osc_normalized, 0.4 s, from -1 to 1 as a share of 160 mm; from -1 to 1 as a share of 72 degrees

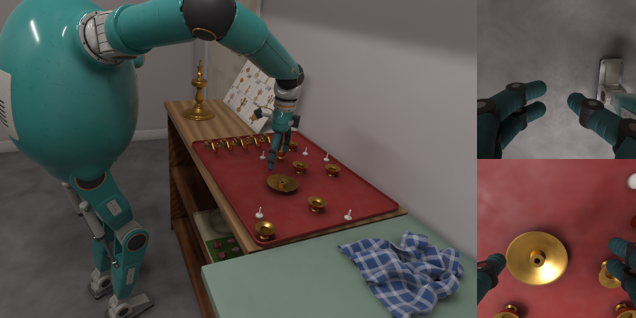R 318 -550 909, 4 2 -100, 91 40 4, 99, tips 0 -59 146, 12 58 147, -12 57 147. L 129 330 426, 1 0 -100, 0 -100 0, 20, tips 0 19 146, 12 -18 147, -12 -18 147. Base. Camera -337 -1010 1314, 64 60 -48, 71 -70 8

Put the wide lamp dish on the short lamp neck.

[-0.064, -0.245, -0.123, -0.005, 0.000, 0.001, -0.64, 0.000, -0.006, 0.000, 0.000, 0.007, 0.000, 0.000, 0.007, 0.000, 0.000, 0.000, 0.000, 0.000, 0.000, 0.000, 0.68, 0.000, 0.000, 0.000, 0.000, 0.000, 0.000, 0.000, 0.000, 0.000, 0.000, 0.000, 0.000]
